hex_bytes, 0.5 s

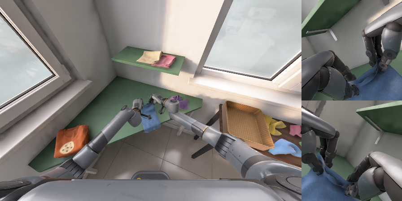R -1 637 513, -45 84 29, -48 -50 72, 0, tips 16 37 125, 24 51 125, 6 50 125, -13 48 121. L -72 636 483, 10 84 53, 10 52 -85, 0, tips 16 -36 124, 24 -50 125, 6 -52 126, -13 -48 121. Base. Head 0 50. Camera 1522, 0 77 64, 100 0 0

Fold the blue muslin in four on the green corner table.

74996C93088381A820FFF8008008008008008008008008008008008007516979387828117E4FFF800800800800800800800800800800800800800800800800800
